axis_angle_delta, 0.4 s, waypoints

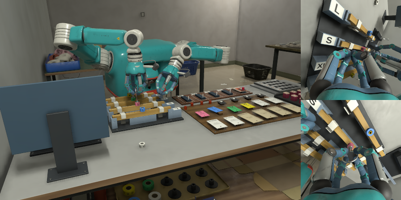R 464 -256 941, 0 -1 -100, -9 -100 1, 20, tips 0 -17 123, 17 0 123, 0 17 123, -17 0 123. L 466 -140 916, 21 -68 -71, 82 -27 50, 1, tips 0 7 124, 7 0 122, 0 -7 122, -8 0 123. Base. Camera 1358 -677 1241, -83 45 -33, 49 87 -4

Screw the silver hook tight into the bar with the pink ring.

right position: 0.0 0.0 1.9; rotation: 0.00 0.00 1.00 15.2; gripper: 2.5; thumb: 0.0 -0.3 0.0; index: 0.2 0.0 0.0; middle: 0.0 0.3 0.0; ring: -0.3 0.0 0.0
left position: 0.0 0.0 0.0; rotation: 0.57 -0.03 -0.82 0.6; gripper: 0.0; thumb: 0.0 -0.3 -0.2; index: -0.3 0.0 -0.2; middle: 0.0 0.4 -0.2; ring: 0.6 0.0 -0.3
base: 0.0 0.0 0.0
